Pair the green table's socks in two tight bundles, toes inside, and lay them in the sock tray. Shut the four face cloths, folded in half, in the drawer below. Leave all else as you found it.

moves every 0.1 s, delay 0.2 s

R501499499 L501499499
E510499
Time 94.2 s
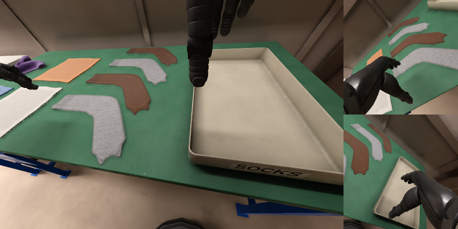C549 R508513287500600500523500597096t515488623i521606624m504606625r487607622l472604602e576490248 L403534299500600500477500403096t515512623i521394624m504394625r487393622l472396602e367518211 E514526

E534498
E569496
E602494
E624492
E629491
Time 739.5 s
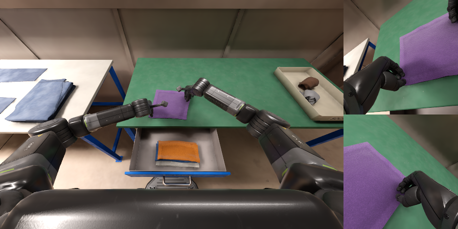C555 R526645383492600499491500600007t514536624i521558625m504558626r487558622l472560610e586591300 L469645352506600501522499402006t515464625i521443625m505443625r487442622l472441609e400591293 E500554

R501486497t501501500i500501500m500501499r500498500l499497500 L501485502501502500500t500505500i500495500m499494500r500495500l500494500
R500489496501500500500t500489501i500512501m500512500r500511501l499510502 L501488503501504500500t500511501i500489500m499489500r500491500l501491500
R500494496501501500500t500475502i500521502m500520501r500524501l499527501 L500492505501507500500t500515501i500485500m500485500r500486500l500488501
R499495496501502500500t500473500i500522500m500521500r500527500l501527500 L501494507501508499500t500517500i500483500m500483500r500484500l500487500
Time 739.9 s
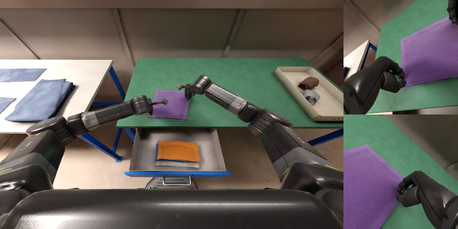C555 R527641382492600499491500600007t515537623i521558625m504559625r487555622l472557610e587590300 L469640353506600501520500402012t515467624i521440625m504440625r487439622l472437609e400590293 E500554

R499497495i500518499m500515499l501517498 L501496508501508499500t500518500i500483500m500483500r500482500l500481500
R499496494501502501500t500492499m500510499r500510499l501508498 L501496509501508499500t500514500i500487500m500487500l500485500
R499497494 L502496510501508499500r500492500
R499497494501502501500r500502499 L503496511501509499500l500497500
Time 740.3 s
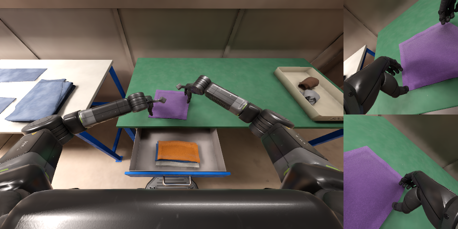C555 R526639381492600500493499600059t515509624i521584626m504583625r487584622l472586610e588590300 L470639356507600502510501401054t515488625i521419626m504418626r487418622l472416610e399588293 E500554

R498497494 L503496512501509499500
R499497494500502500500 L503497512501508499500
R499497494500502500500 L503497513501508499500l500499499
R498498493501502501500 L503498513501508499500e502493506
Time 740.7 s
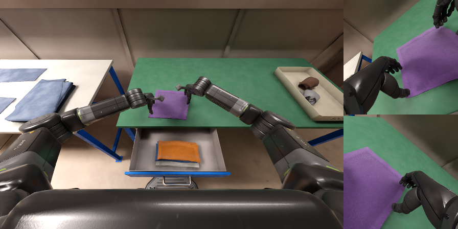C555 R526639379491600502495498600064t515508624i521586625m504586625r487587621l472588609e589591299 L471637361508600502498502400064t515493625i521414625m504414626r487414622l472412610e398586294 E500554

R499498493501502501500 L503497514501509499500l500497499
R499498493501502501500 L503498514501508499500
R499498493 L503498513501508499500l499496499
R499499493500502500500 L502498513501507499500l499498499
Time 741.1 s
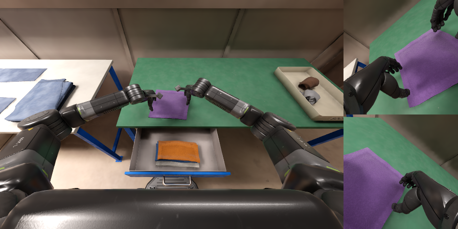C555 R525638377491600503498497600064t515508624i521586625m504586625r487587621l472588609e590592298 L472637366509600501488503401064t515493625i521414625m504414626r487413622l473413610e399584296 E500554

R500500494 L502499513501506499500
R500501494 L503501513l500501500
R500503494 L503504513
R500505494 L503507514
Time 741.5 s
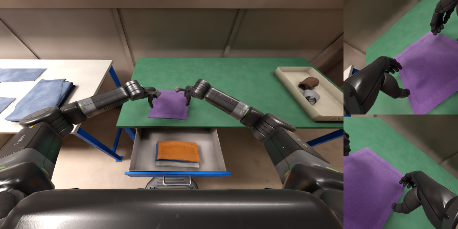C555 R525638375490600503500497600064t515508624i521586625m504586625r487587621l472588609e590593297 L473637371511599501479504402064t515493625i521414625m504414626r487413622l472410609e400582298 E500554

R500506495 L502508513
R500505496 L502507510
R500503497501500500500 L501504506
hold
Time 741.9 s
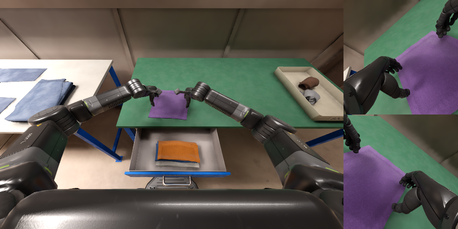C555 R525640373491600503500497600064t515508624i521586625m504586625r487587621l472588609e591594296 L474640377511599501479504402064t515493625i521414625m504414626r487413622l472411609e404583300 E500554

L500499500
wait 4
R499499499 L499499499
hold
R499499499
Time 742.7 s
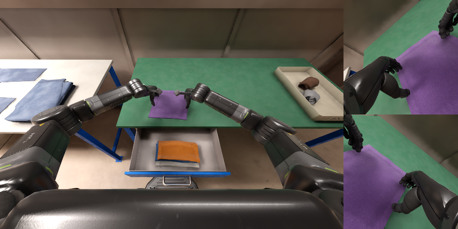C555 R525641372491599504500496600064t515508624i521586625m504586625r487587621l472588609e591594295 L474641378511599502479504402064t515493625i521414625m504414626r487413622l472411609e405584300 E500554

hold
hold
R500501499 L500501499
R499502500 L500504499
R498504500500500501500 L500505499
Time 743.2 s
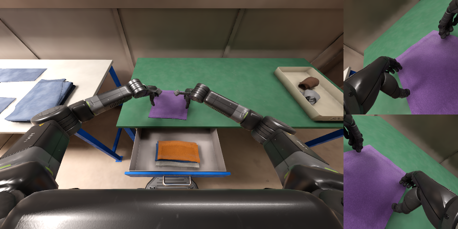C555 R524641372491599504500496600064t515508624i521586625m504586625r487587621l472588609e591595295 L474641378511599502479504402064t515493625i521414625m504414626r487413622l472411609e405584300 E500554

R498504500 L500505500
R499505500 L500505500
R499504500 L500505499
L500503499499500501500
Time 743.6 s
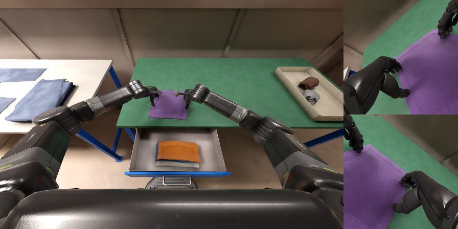C555 R524643373490599503500497600064t515508624i521586625m504586625r487587621l472588609e590595295 L474642378511599502479504402064t515493625i521414625m504414626r487413622l472411609e405585300 E500554

L500500499
L500498499500500500500
Lt500498500i500501500m500501500r500504500l500504500
L500499499t500493500i500504500m500502500r500506500l500506500
